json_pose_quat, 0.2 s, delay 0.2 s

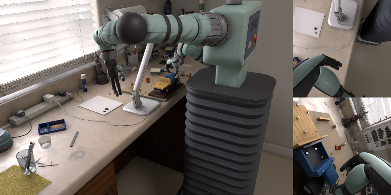R 351 -169 100, 1 -33 -94, 100 2 0, 25, tips 13 14 105, 13 65 105, 5 37 62. L 300 399 231, -71 41 -57, -49 29 82, 81, tips 13 10 103, 18 -89 104, 3 -90 105. Base. Camera -274 1112 612, 49 -76 -43, -85 -52 -4
{"right": {"position": [0.351, -0.169, 0.100], "rotation": [0.121, 0.689, 0.705, -0.119], "gripper": 0.025, "thumb": [0.013, 0.014, 0.105], "index": [0.013, 0.065, 0.105], "middle": [0.005, 0.037, 0.062]}, "left": {"position": [0.300, 0.399, 0.231], "rotation": [0.233, 0.442, -0.768, -0.401], "gripper": 0.081, "thumb": [0.013, 0.010, 0.103], "index": [0.018, -0.089, 0.104], "middle": [0.003, -0.090, 0.105]}, "base": [0.000, 0.000, 0.000]}

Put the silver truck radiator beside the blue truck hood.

{"right": {"position": [0.354, -0.256, 0.097], "rotation": [0.015, 0.674, 0.738, -0.023], "gripper": 0.030, "thumb": [0.013, 0.010, 0.105], "index": [0.013, 0.068, 0.105]}, "left": {"position": [0.300, 0.398, 0.231]}}
